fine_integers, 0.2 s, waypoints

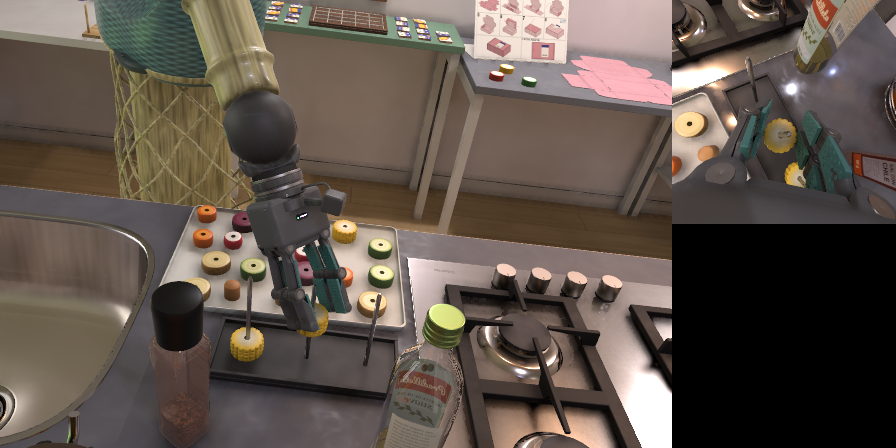R 1026 -146 105, 55 14 -83, 27 -96 1, 42. Base. Camera 1476 -419 592, -70 44 -56, 46 88 11
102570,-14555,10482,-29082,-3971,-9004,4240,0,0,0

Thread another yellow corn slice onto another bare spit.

102509,-14625,6839,-29072,-3963,-9046,4069,-17,0,1
